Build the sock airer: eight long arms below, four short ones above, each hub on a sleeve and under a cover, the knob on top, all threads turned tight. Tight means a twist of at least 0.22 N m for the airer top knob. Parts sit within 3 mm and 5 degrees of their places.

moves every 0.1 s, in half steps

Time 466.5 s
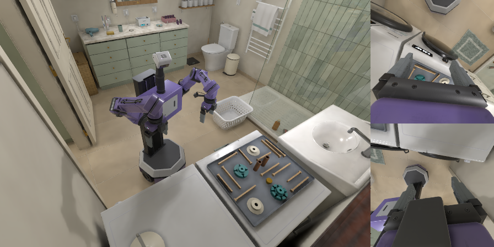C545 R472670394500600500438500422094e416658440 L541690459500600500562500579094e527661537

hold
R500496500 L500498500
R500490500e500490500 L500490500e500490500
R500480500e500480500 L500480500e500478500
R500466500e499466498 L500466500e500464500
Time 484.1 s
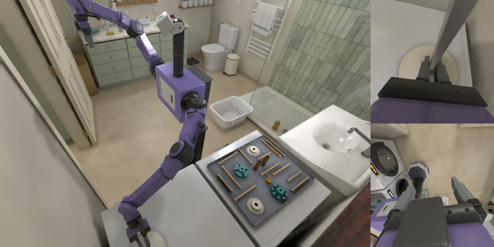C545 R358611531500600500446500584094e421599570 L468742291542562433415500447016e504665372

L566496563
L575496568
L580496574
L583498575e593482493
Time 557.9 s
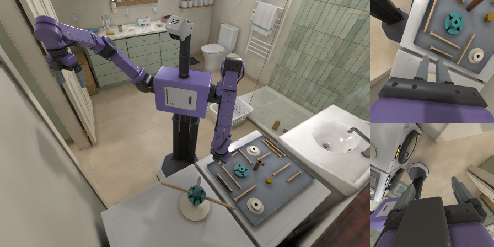C545 R382611420500600500402500522094e398598490 L559704388517596521577500437022e557593436

L655514563502384499500
L656516556502382499500
L658518550502380499500
L658520546502378499500
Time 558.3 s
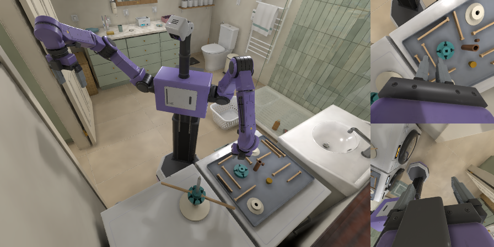C545 R382611420500600500402500522094e398598490 L582707397501596527600501494022e567593437

L659522540502376499500
L661524535502374499500
L663528530502372499500
L664532523502372499500
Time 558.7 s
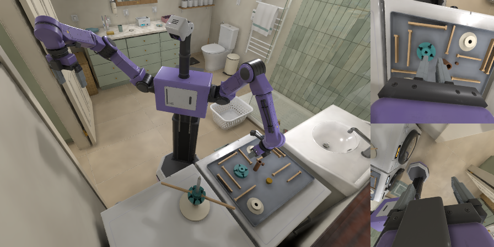C545 R382611420500600500402500522094e398598490 L607710402483596523582501557022e581596435

L663536516502370499500
L663540512502370499500
L662548506502370499500
L661558499502372499500
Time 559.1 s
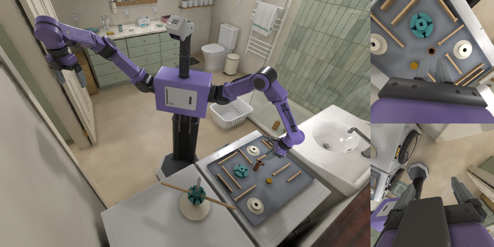C545 R382611420500600500402500522094e398598490 L631716403471595507526500597022e597605433

L652568495500380500500
L635580492500392500500
L610588491498412501500
L581592493499434498500
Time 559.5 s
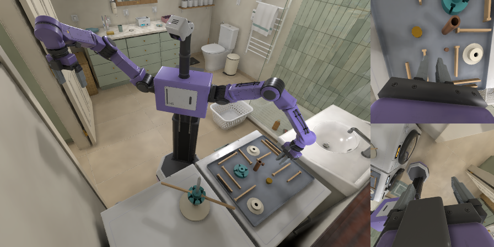C545 R382611420500600500402500522094e398598490 L653727402470595490467499594022e611619433

L555584493499456498500
L531570495499474498500
L516548496
L508528498
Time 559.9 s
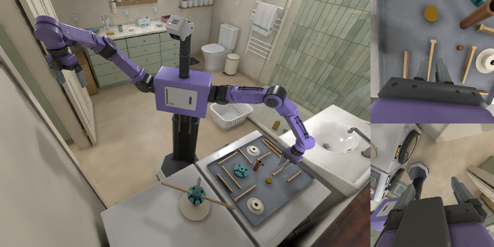C545 R382611420500600500402500522094e398598490 L659739401473595485450499586022e618629433

hold
hold
hold
hold
L501510502
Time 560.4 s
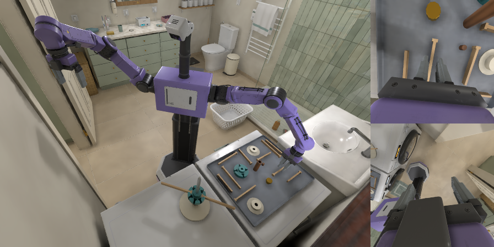C545 R382611420500600500402500522094e398598490 L660741401473595484449500586022e618631433

L501522502
L501538502500498500500
L500548500
L500548500
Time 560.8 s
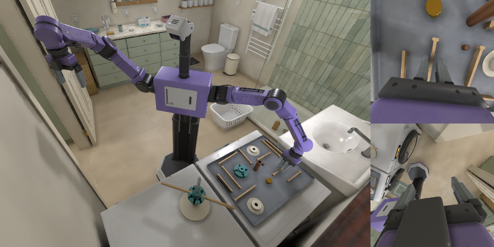C545 R382611420500600500402500522094e398598490 L660745401473595484449500586022e620634433

L500540500
L500524500499500498500
hold
hold
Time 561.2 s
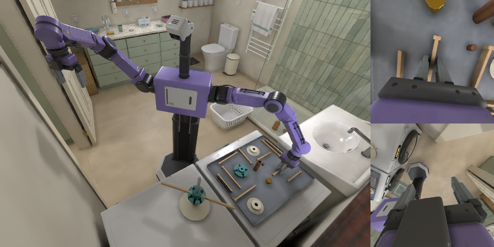C545 R382611420500600500402500522094e398598490 L660750401474595484448500586022e621637434

L500502500500500500478
hold
hold
L501500502
hold
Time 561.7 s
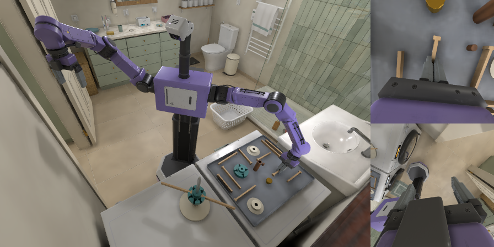C545 R382611420500600500402500522094e398598490 L660750401474595484449500586007e621638434

hold
hold
L500488500
L500476500
L499456498
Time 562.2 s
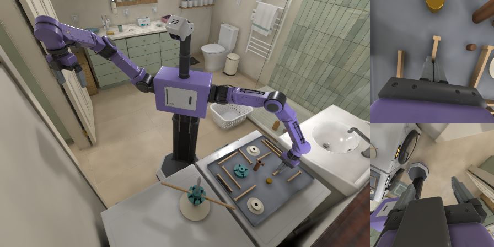C545 R382611420500600500402500522094e398598490 L660749401474595484448500586007e621637434

L497442499
L497438495500504500500
L495444489500510500500
L490448476500522500500
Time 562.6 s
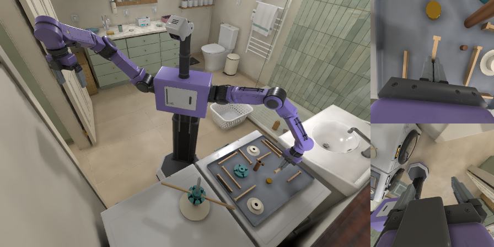C545 R382611420500600500402500522094e398598490 L660740401474595484450501587007e618630433

L486452467501532502500
L485458465501532502500
L487468471501528502500
L491482482
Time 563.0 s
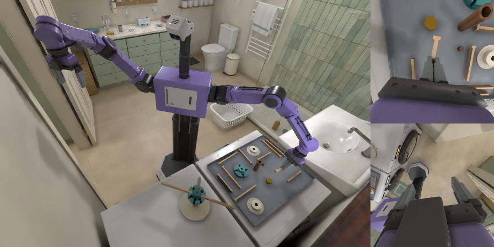C545 R382611420500600500402500522094e398598490 L657734396471595489464500593007e616628432

hold
L498496496
hold
hold
hold
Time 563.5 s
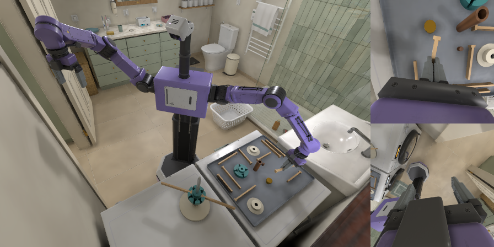C545 R382611420500600500402500522094e398598490 L657733395470595490468500595007e615628431

B500500495
B500500482
L499500498 B500500464
R495500503 L496498497 B500500449
